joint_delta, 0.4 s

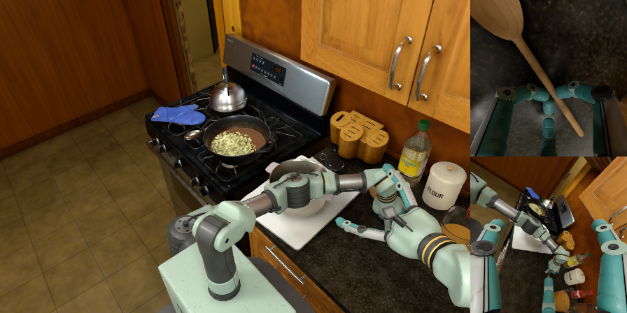R joints 90 48 -21 124 -91 88 -104, 347 -115 465, 30 91 -30, 95 -27 13, 142, tips 0 -82 147, 71 41 147, -71 41 147. L joints 82 0 -77 39 -135 92 -17, 698 15 1, 23 -12 -97, 85 -45 26, 7, tips 0 20 133, 8 -3 132, -6 -3 132. Torso joints 368. Camera -143 -381 1061, 40 65 -65, 80 -59 -9

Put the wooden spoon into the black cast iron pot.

R500500499499500500500500 L506490481480522536422493t500487493i486507488m513507488
